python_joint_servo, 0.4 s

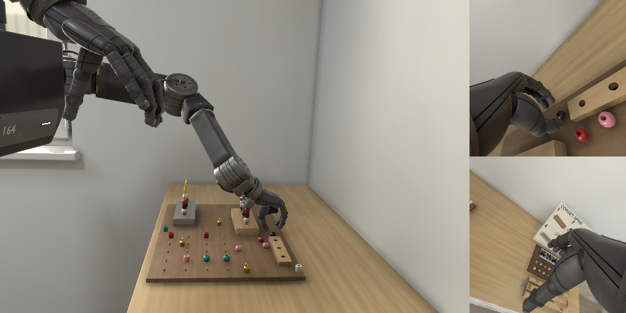R joints 142 81 -117 128 -96 79 -133, 434 -309 377, 0 0 -100, 100 0 0, 81, tips 13 -10 103, 18 89 104, 3 90 105, -11 90 102, -24 88 86. L joints 85 24 -126 75 -140 63 -76, 639 220 48, 8 23 -97, -89 -41 -17, 25, tips 13 -21 105, 20 -58 106, 6 -58 106, -9 -34 55, -18 -33 50. Torso joints 813. Base. Camera 608 -711 416, -8 98 -20, 100 9 3
right.servo_j([2.471, 1.413, -2.037, 2.232, -1.672, 1.376, -2.322])
right.gripper.move(0.081)
right.move_thumb(0.013, -0.010, 0.103)
right.move_index(0.018, 0.089, 0.104)
right.move_middle(0.003, 0.090, 0.105)
right.move_ring(-0.011, 0.090, 0.102)
right.move_little(-0.024, 0.088, 0.086)
left.servo_j([1.483, 0.415, -2.192, 1.301, -2.444, 1.104, -1.320])
left.gripper.move(0.025)
left.move_thumb(0.013, -0.021, 0.105)
left.move_index(0.020, -0.058, 0.106)
left.move_middle(0.006, -0.058, 0.106)
left.move_ring(-0.009, -0.034, 0.055)
left.move_little(-0.018, -0.033, 0.050)
torso.move(0.813)
base.move(0.000, 0.000, 0.000)

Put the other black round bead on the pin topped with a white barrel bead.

left.servo_j([1.447, 0.400, -2.197, 1.252, -2.460, 1.074, -1.312])
